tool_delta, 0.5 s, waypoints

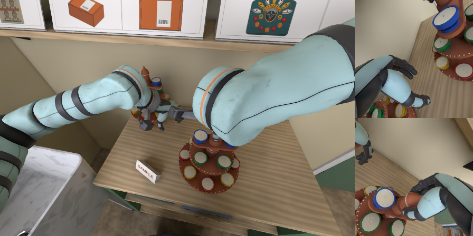R 100 281 205, 0 100 0, 51 0 86, 22, tips 11 22 105, 18 58 105, 3 56 105. L -27 346 289, 0 100 0, -80 0 -60, 49, tips 13 -8 104, 18 -70 105, 4 -70 105. Base. Camera 1289, -1 74 67, 100 1 0

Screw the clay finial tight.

R500500500501500420509t501496500i500503500m500506500 L500500500500500500501t500500500i500500500m500500500 B500500500
